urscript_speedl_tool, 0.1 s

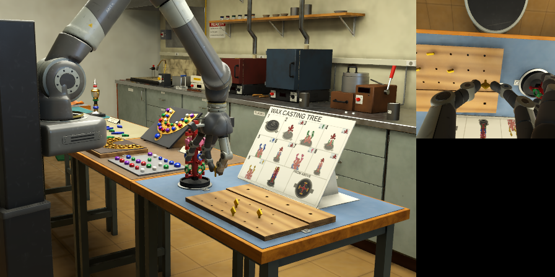R 27 375 1505, 0 100 2, -56 -2 83, 19, tips 0 -22 176, 30 116 163, 0 20 178, -30 116 164. Base. Camera 480, 0 19 98, 100 -1 0

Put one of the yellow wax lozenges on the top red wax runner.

speedl(in_tool([0.000, 0.053, -0.229, 0.00, 0.00, 0.00]), a=5)
rq_move(248)
set_thumb([0.000, 0.000, 0.000])
set_index([0.000, 0.000, 0.000])
set_middle([0.000, 0.000, 0.000])
set_ring([0.000, 0.000, 0.000])
set_base([0.000, 0.000, 0.00])
